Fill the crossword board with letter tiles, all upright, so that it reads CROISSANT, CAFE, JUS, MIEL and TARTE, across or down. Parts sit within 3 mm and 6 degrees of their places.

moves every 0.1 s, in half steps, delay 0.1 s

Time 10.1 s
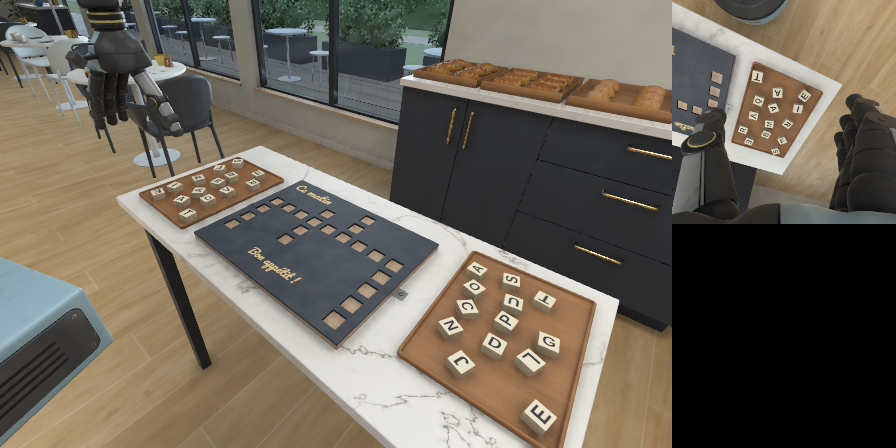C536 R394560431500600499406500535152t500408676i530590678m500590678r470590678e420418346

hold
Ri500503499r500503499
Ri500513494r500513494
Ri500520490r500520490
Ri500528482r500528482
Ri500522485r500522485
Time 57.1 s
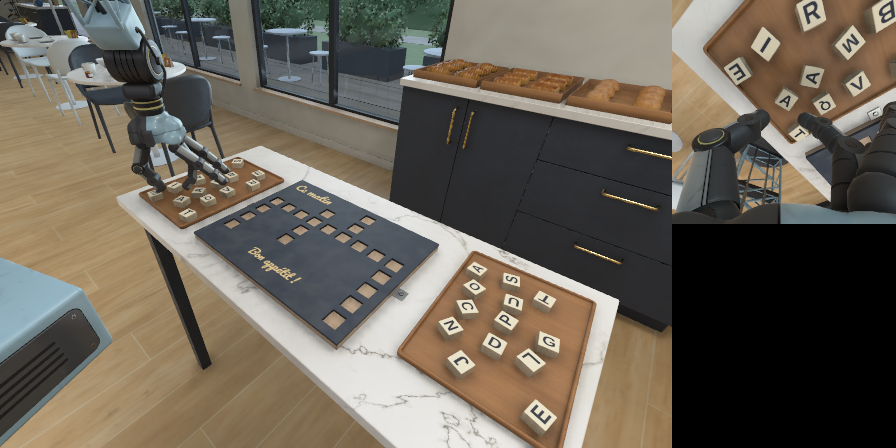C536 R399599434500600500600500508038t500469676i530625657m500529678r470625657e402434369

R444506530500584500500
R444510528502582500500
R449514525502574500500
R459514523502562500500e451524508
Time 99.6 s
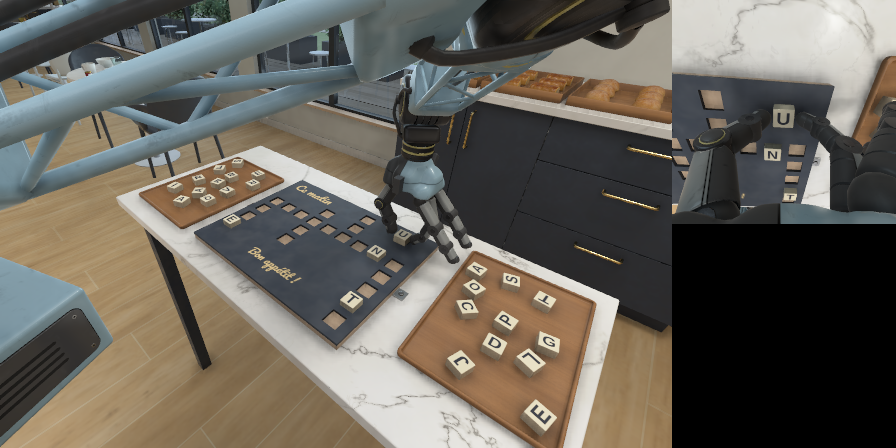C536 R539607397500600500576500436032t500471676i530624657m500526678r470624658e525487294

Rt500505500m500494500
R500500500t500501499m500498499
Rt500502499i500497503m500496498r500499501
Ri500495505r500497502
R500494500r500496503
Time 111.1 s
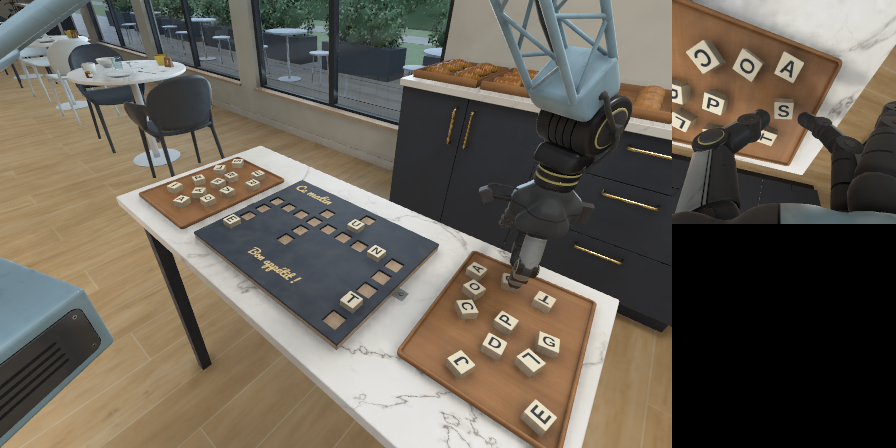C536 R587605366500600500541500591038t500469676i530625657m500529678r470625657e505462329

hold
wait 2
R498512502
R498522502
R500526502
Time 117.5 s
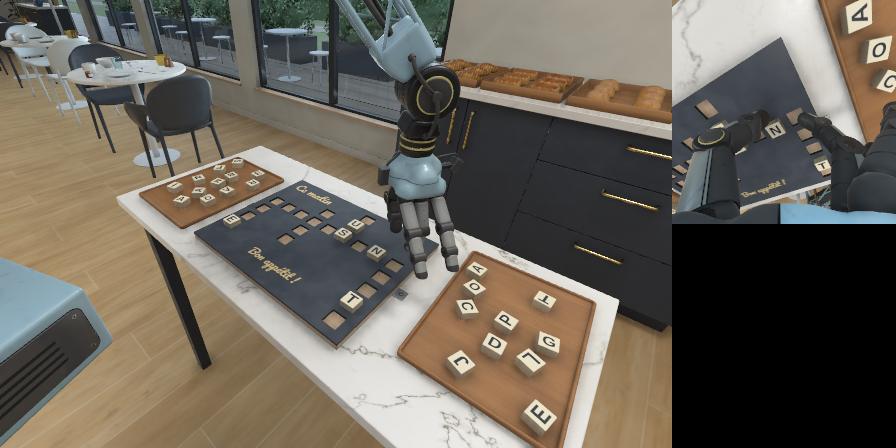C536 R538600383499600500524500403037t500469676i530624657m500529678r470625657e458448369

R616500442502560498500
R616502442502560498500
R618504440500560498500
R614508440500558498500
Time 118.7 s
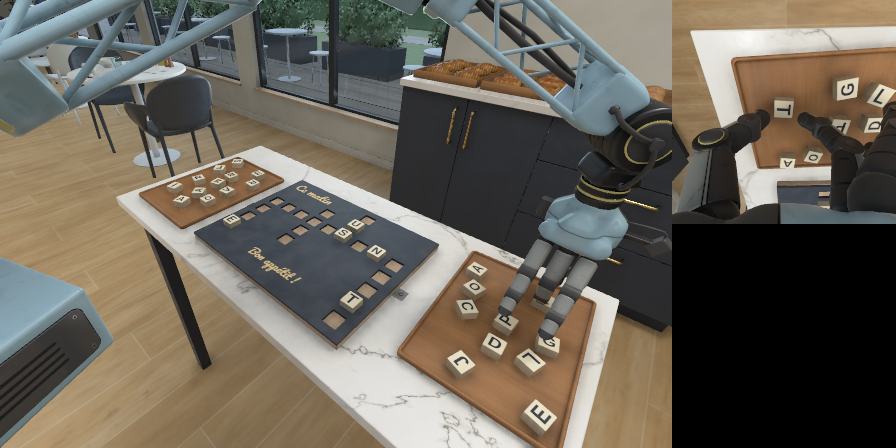C536 R596604354500600500428500430037t500469676i530624657m500529678r470625657e495481362

R500500500
hold
R500506500
R500518498
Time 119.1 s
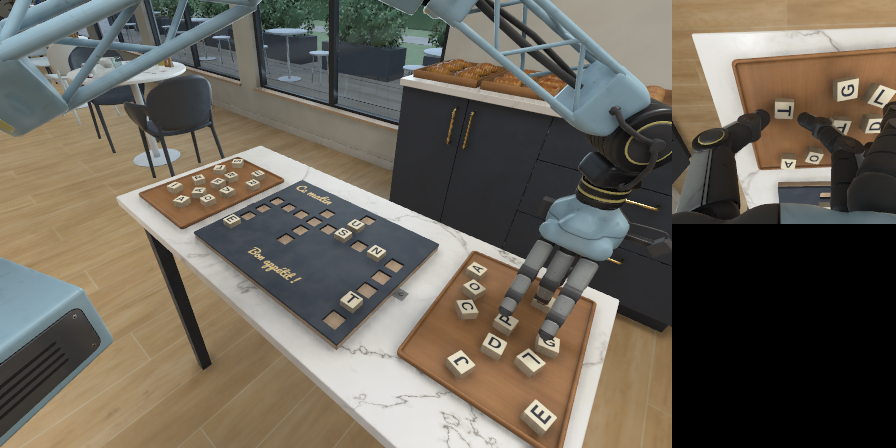C536 R597604354500600500428500431037t500469676i530624657m500529678r470625657e495481362

R500526498
R500526498t500501500m500499500
R500518498t500504500m500495500
R500510500t500505500m500494500e501510504
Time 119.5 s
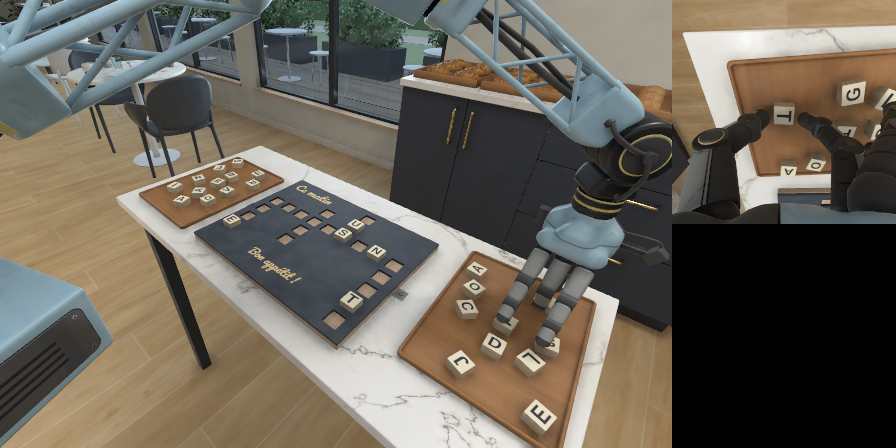C536 R597609353500600500428500431037t500469676i530624657m500529678r470625657e496483362

R500504500t500505500m500494500e499506504
Rt500505500m500494500e500504502
Rt500501500m500499500
Rt500502499i500498502m500496498r500497502
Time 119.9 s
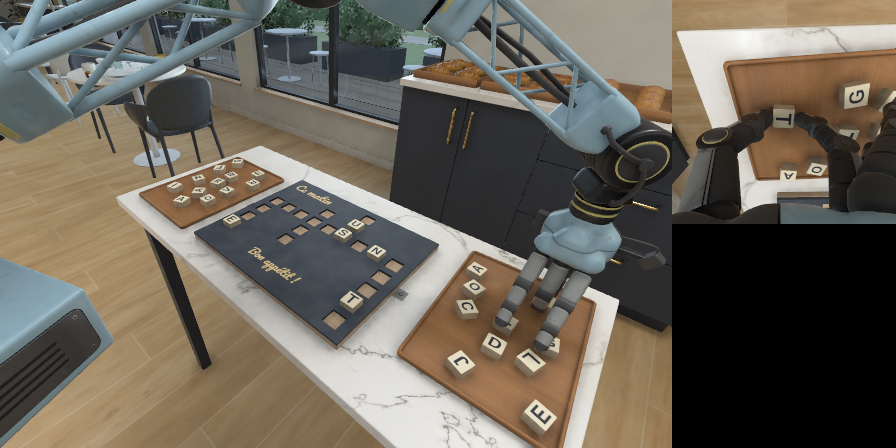C536 R597610353500600500428500430027t500473676i530624657m500524679r470625657e496485363

Ri500496504r500495504
R500496500t500504499i500495504m500495498r500494505
R500488500i500493505r500495505
R496478501500496500500i500494505r500495504
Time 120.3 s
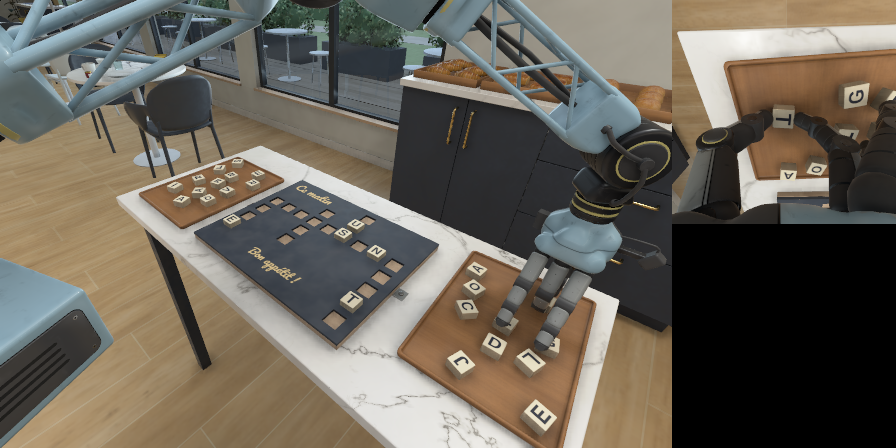C536 R597610353500600500428500430027t500473676i530620661m500523678r470620661e496485363

R494468501500492500500
R487462504500482500500i500498502r500499501
R477462508500470500500r500499501
R466466514500452502500
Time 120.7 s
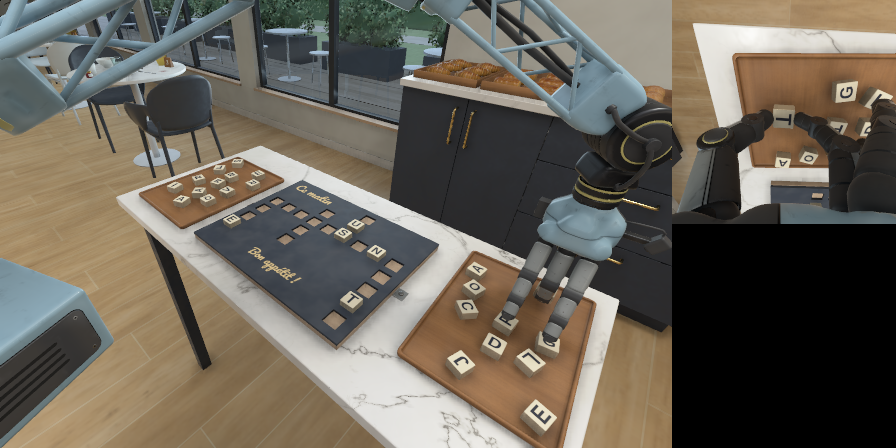C536 R596604354500600500433500426026t500474676i530616664m500523678r470616664e494480363

R454476518498436502500i500499500r500501499
R446486519498426500500
R441494520500420500500r500501499
R441498520500416502500
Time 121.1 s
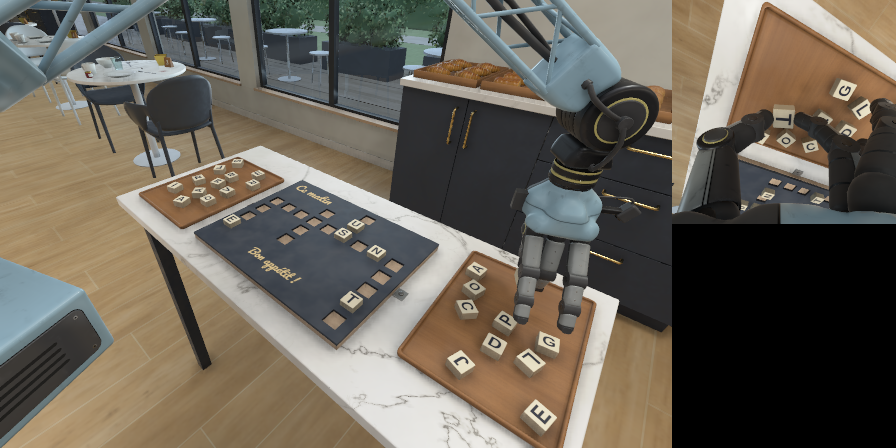C536 R585599358501600500479500402026t500474676i530614665m500523678r470617664e488469361

R443500520498416502500r500498501
R443500522498416500500e474458490
R441498522500416500500
R439498523500416500500
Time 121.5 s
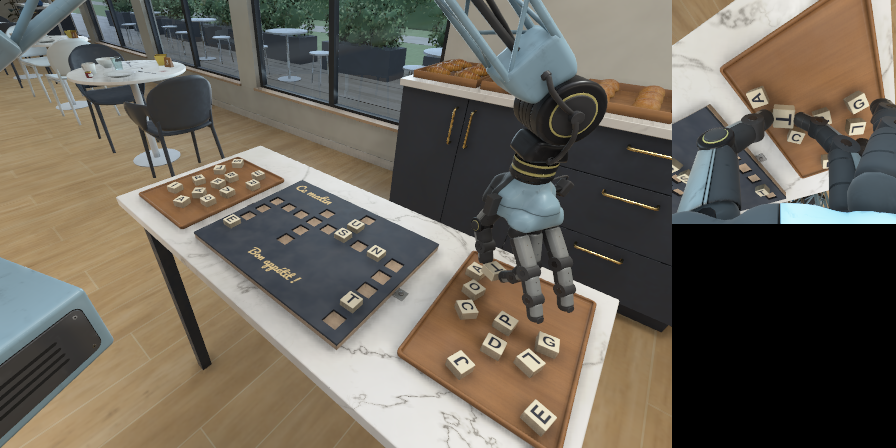C536 R572599362501600500541500409026t500474676i530614665m500523678r470615665e483458358

R441500520498416500500
R441500522498416502500
R441500522498418502500
R443500520500418502500
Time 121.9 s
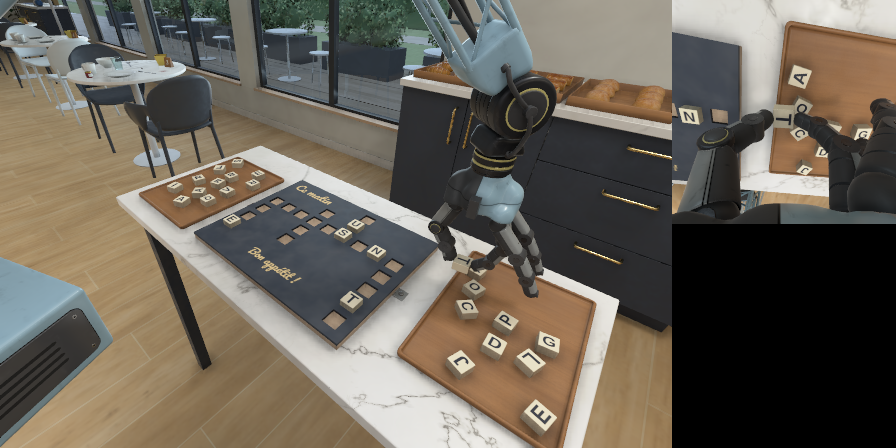C536 R559599367500600500587500450026t500474676i530614665m500523678r470615665e478449353

R441500520500418502500
R441500522500416502500
R441504522500416500500
R443508522500418500500
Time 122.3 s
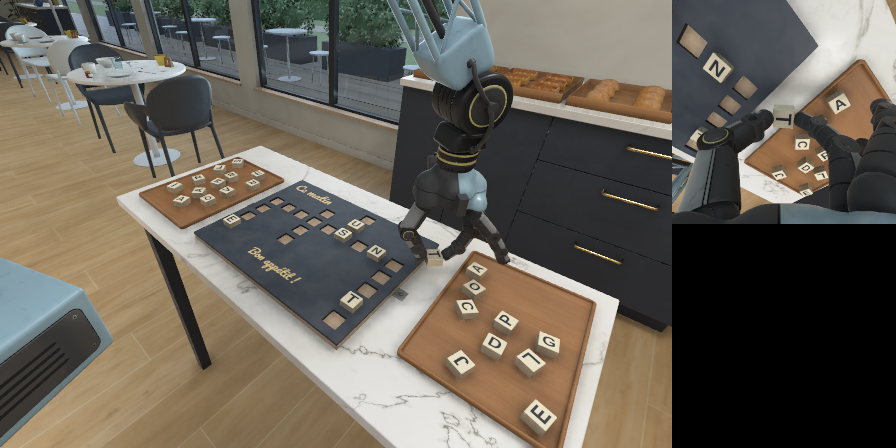C536 R547599371500600500599500511026t500474676i530614665m500523678r470615665e476442347

R443512520498420500500
R450514519498428502500
R458516515500442502500
R469514511500458502500
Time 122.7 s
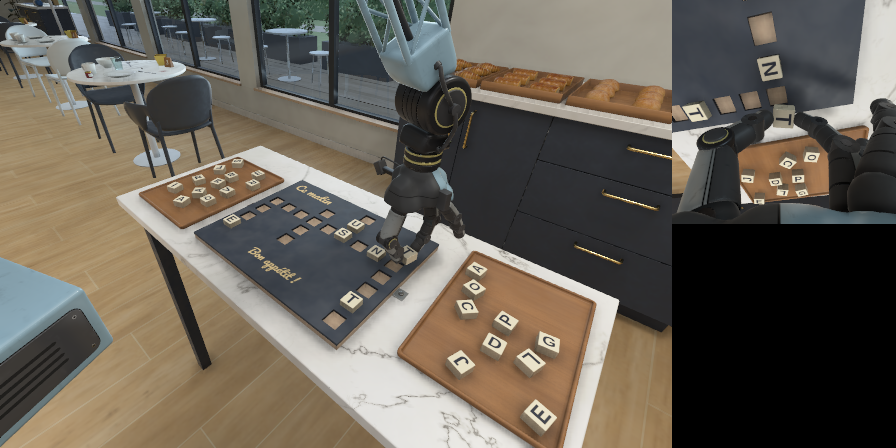C536 R535601375500600500578500562026t500474676i530614665m500523678r470615665e475439343

R481510505500474500500
R489506504500486500500
hold
hold
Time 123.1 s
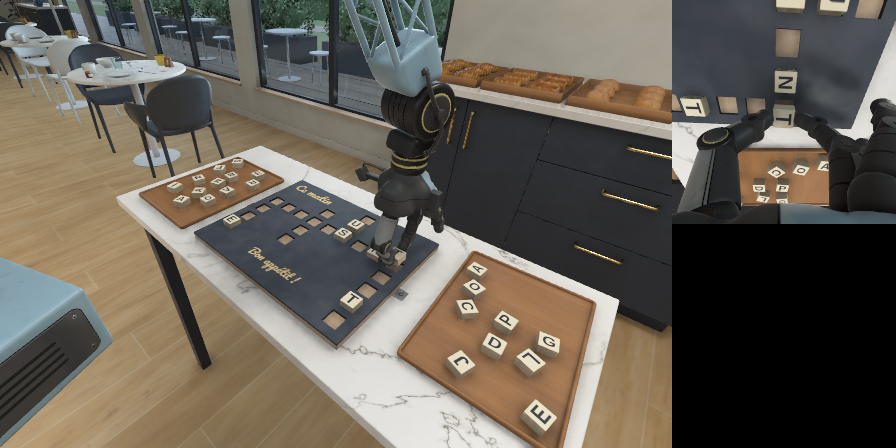C536 R531603376500600500566500575026t500474676i530614665m500523678r470615665e476439342

hold
R500508500500500500500
R500518500500498500500t500503499m500497499
R498522500t500501500m500499500
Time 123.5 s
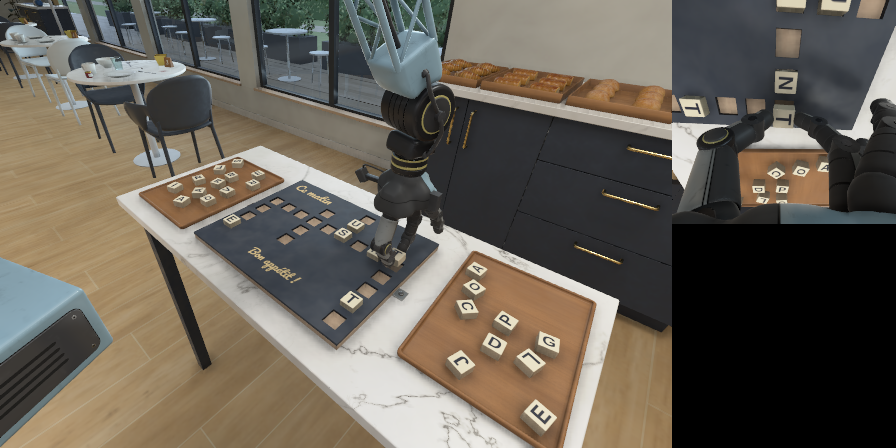C536 R531605376500600500566500575026t500474676i530614665m500523678r470615665e476439343

R498518502t500499500m500501500
R500510502
R500506500t500499500m500501500
Rt500498500
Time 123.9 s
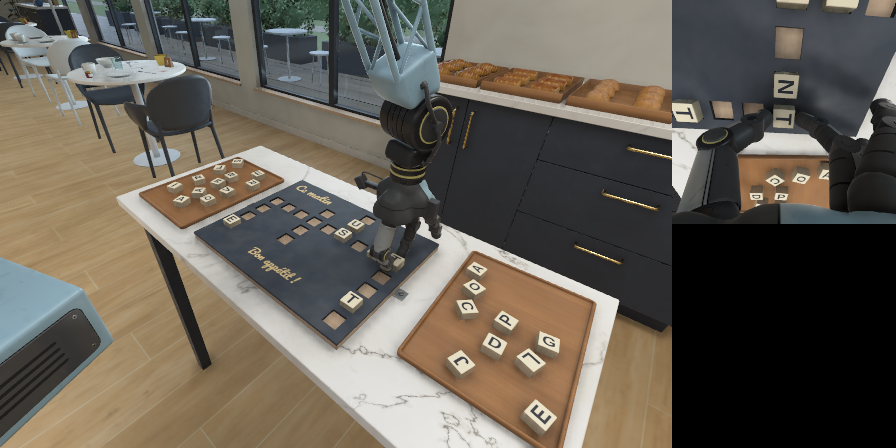C536 R531608377500600500565500576029t500473676i530614665m500525678r470615665e478442344

Rt500496500m500503500
Rt500496500m500504500
Ri500502499r500502499
Ri500506496r500506496
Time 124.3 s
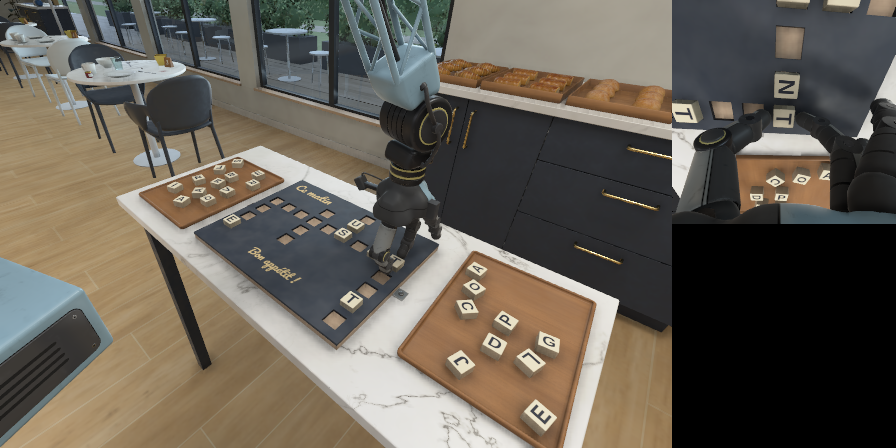C536 R531608377500600500565500576035t500469676i530614665m500527678r470615665e478442344

R500496500t500501500i500508494m500500499r500507495
R500492500i500507495m500499500r500506495
R502484498500502500500i500505496
R505478495500506500500r500502498
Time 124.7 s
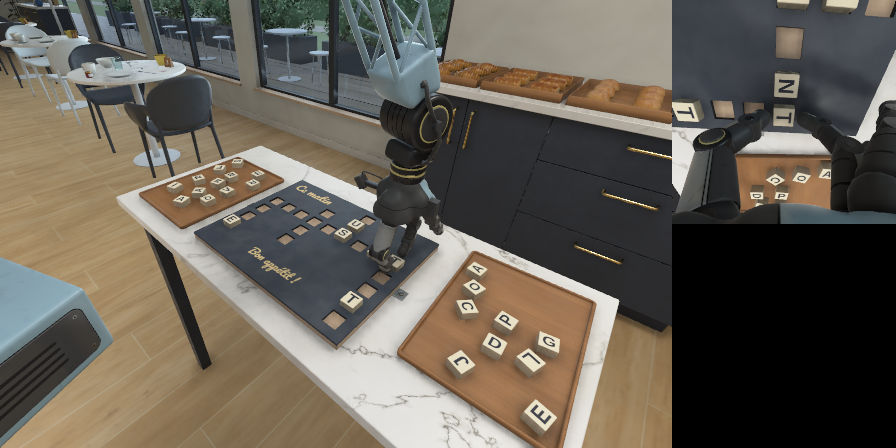C536 R531607376500600500565500576036t500469676i530623659m500528678r470622659e478441344

R514472485500516500500i500501499r500503497
R526472471500528500500
R539476453500546500500r500504496
R550482439500562500500
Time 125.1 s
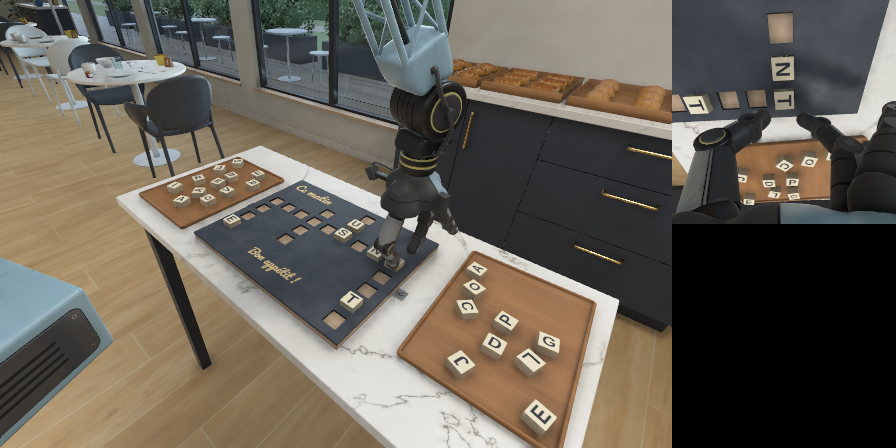C536 R535602372500600500576500564035t500470676i530624657m500528678r470622660e476438341

R561488429500572500500
R566496422500578500500r500503497
R570500419500582500500
R568500420500582500500
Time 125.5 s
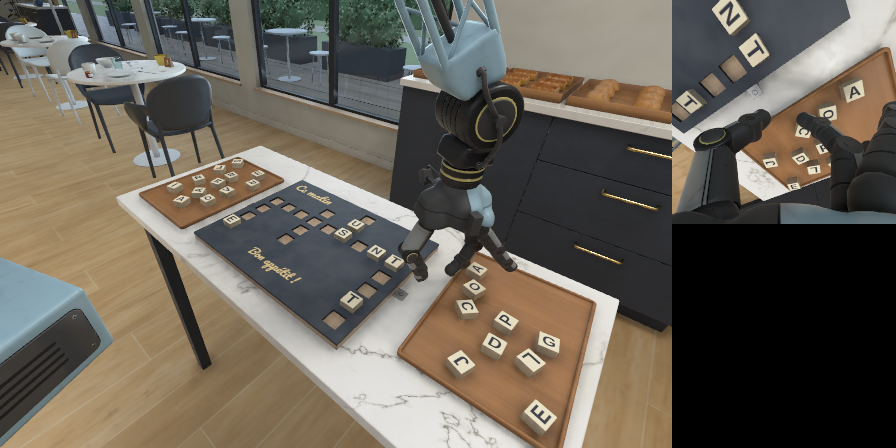C536 R548600357500600500599500515035t500470676i530624657m500528678r470621660e478439339

R568500420500582498500
R568504420500582498500r500503497
R568508420500580498500
R566512422500578500500
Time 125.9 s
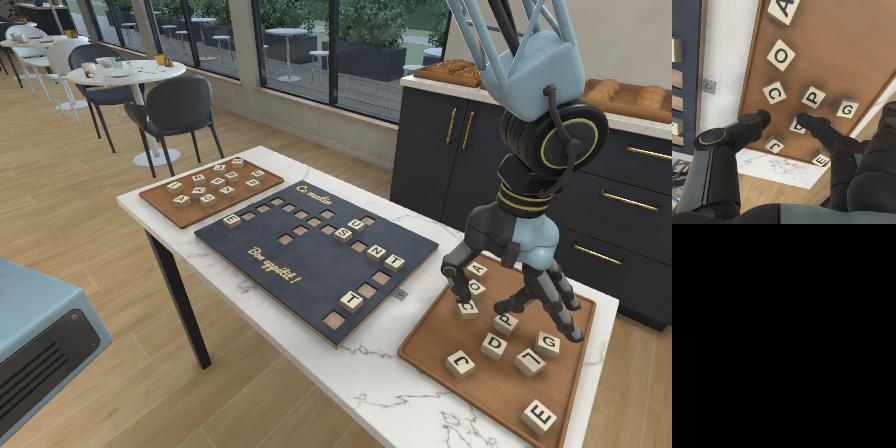C536 R563600340500600500589500454035t500470676i530624657m500528678r470620661e485444339

R559514431500570500500r500503497
R549516441500558498500
R535514457500544498500r500503497
R522508472500528498500r500503497
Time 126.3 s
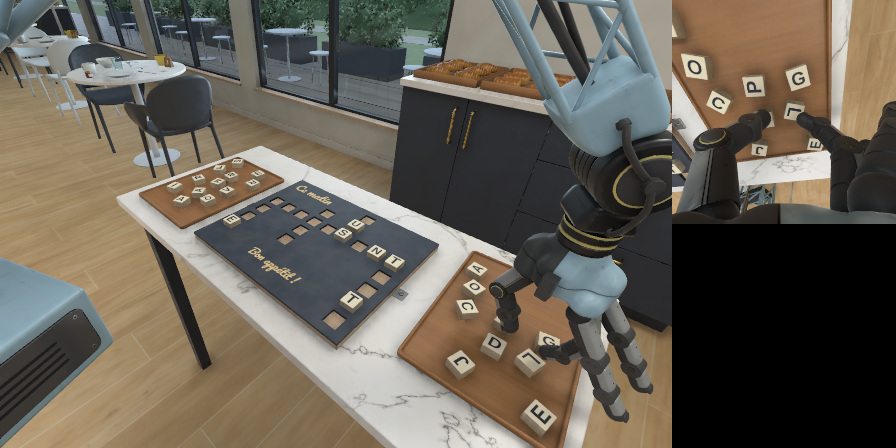C536 R575603326499600500557501418035t500470676i530624657m500528678r470619662e493453338

R514506485500514498500r500503497
Rr500507494
hold
R498498500r500507494
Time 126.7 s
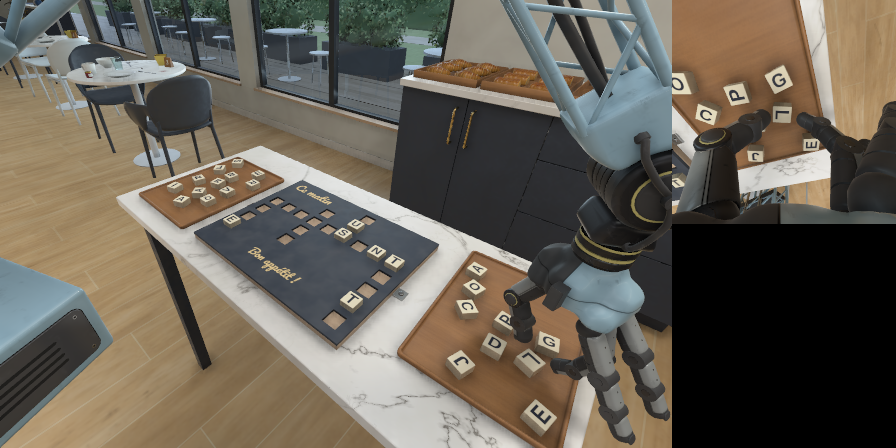C536 R578604323500600500549500413035t500470676i530624657m500528678r470619662e495455338

hold
hold
R500512502
R498522502
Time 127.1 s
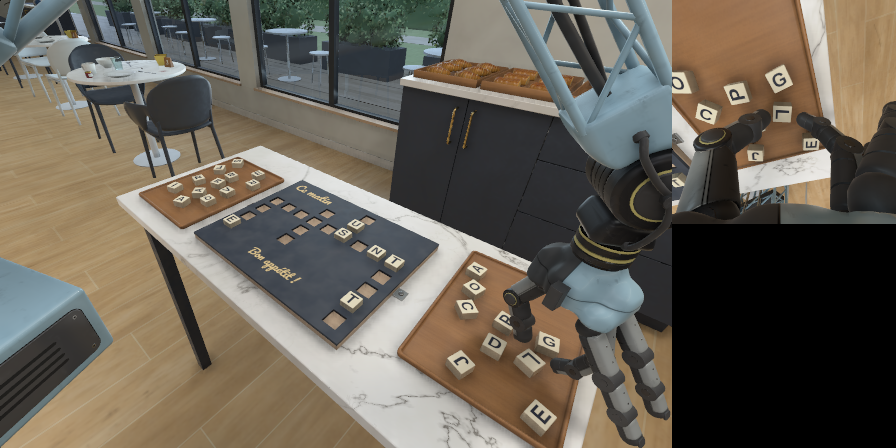C536 R578604323500600500549500413035t500470676i530624657m500528678r470625657e495455338

R498526502
R498522500t500503500m500498500
R500516500t500506500m500495500
R502508500m500495500
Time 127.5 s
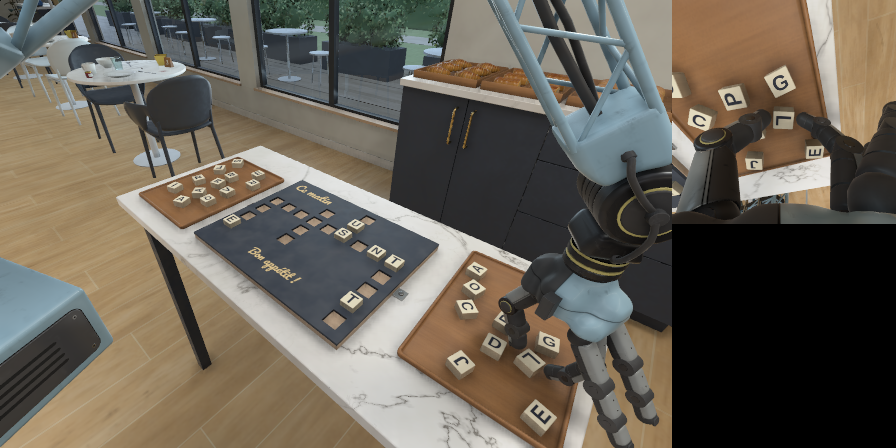C536 R577610324500600500549500413033t500471676i530624657m500527678r470625657e497458338

R500502500t500506500m500495500
Rt500502499m500498499
Rt500502499i500496503m500496499r500498502
Ri500495505r500496503
Ri500493505r500496504
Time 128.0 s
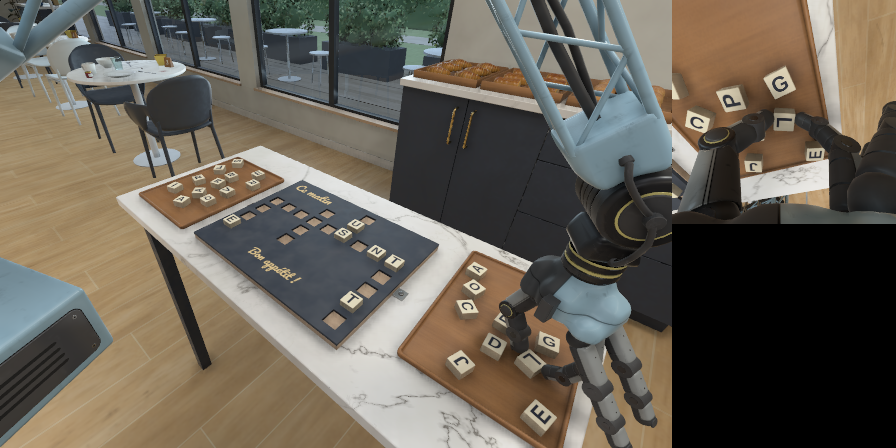C536 R577610324500600500549500413027t500474676i530624658m500525678r470624657e498458338

R500492500i500494505r500497503
R500484500r500495504
R494474503500496500500i500498502r500497502
R488466510500492500500
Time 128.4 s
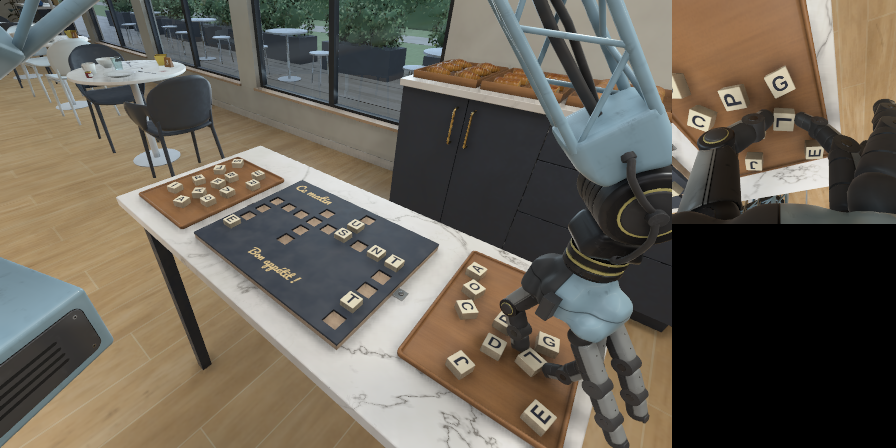C536 R577609324500600500549500413027t500474676i530616664m500524678r470620661e497458338

R471462521500484500500
R451462535498476500500
R429470550498464500500
R413480563500456500500
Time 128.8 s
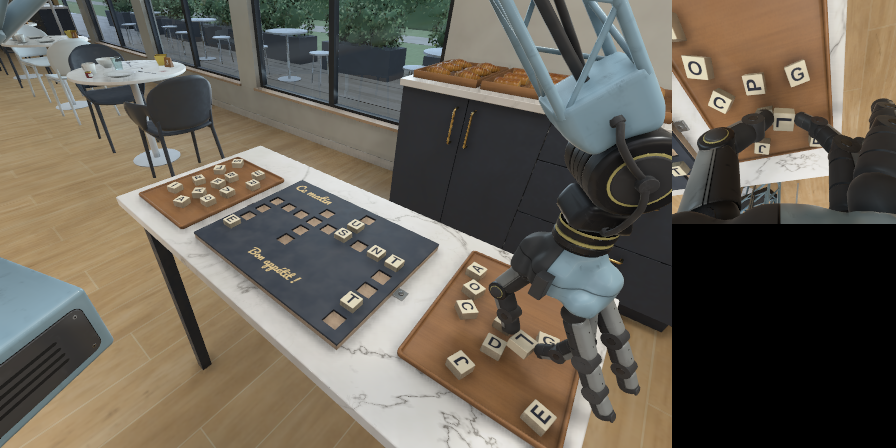C536 R571601328500600500559500419027t500474676i530615665m500524678r470612667e490450339

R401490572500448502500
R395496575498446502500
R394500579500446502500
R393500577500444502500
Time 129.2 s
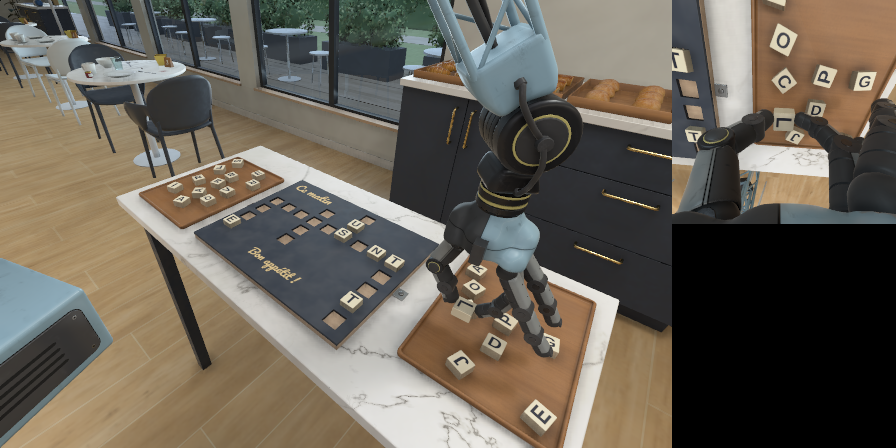C536 R551599342501600500584499446027t500474676i530615665m500524678r470612667e478439341

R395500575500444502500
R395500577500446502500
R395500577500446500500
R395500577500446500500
